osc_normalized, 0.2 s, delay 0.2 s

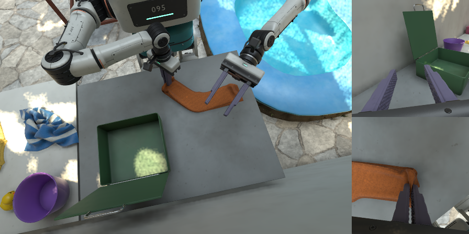R 296 -22 32, 8 -2 -100, -77 -64 -5, 5. L 516 127 194, 68 -70 -21, -70 -71 9, 61. Base. Camera 711 1 748, -32 -2 -95, 18 98 -8

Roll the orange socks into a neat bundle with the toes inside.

[0.039, 0.031, 0.131, 0.000, 0.000, 0.000, 0.92, -0.044, -0.029, 0.036, -0.011, -0.070, -0.057, 0.05, 0.000, 0.000, 0.000]
